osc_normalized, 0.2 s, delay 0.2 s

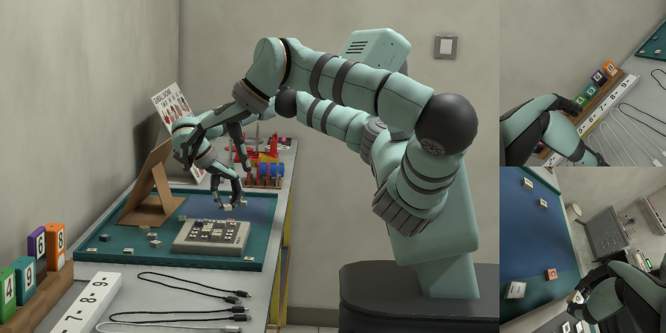R 489 -293 75, -10 18 -98, -87 -49 0, 16, tips 13 24 104, 18 53 105, 3 53 105. L 439 349 316, 0 0 -100, -100 0 0, 81, tips 13 10 103, 18 -89 104, 3 -90 105. Base. Camera 278 1694 616, 8 -97 -22, -100 -9 3

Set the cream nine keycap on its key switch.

[0.133, 0.229, 0.002, 0.002, -0.005, 0.585, 0.95, 0.000, 0.000, 0.000, 0.000, 0.000, 0.000, 0.000, 0.000, 0.000, 0.001, 0.003, -0.001, 0.000, 0.000, 0.000, -1.00, 0.000, 0.000, 0.000, 0.000, 0.000, 0.000, 0.000, 0.000, 0.000, 0.000, 0.000, 0.000]
